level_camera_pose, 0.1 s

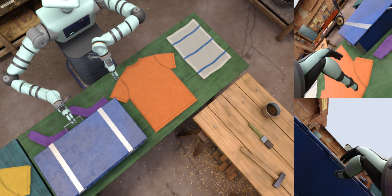R -409 1336 286, 52 58 -63, 37 -82 -44, 33, tips 13 17 105, 18 62 105, 4 63 105. L -189 1258 570, 0 100 0, -62 0 79, 81, tips 13 10 103, 18 -89 104, 3 -90 105. Base. Camera 1470, 2 95 31, 100 -2 0
R398834321552558437537418456033t500500500i500500500m500500500 L453815392500600500438500579081t500500500i500500500m500500500 B500500500

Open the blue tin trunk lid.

R398834321552558437537418456034
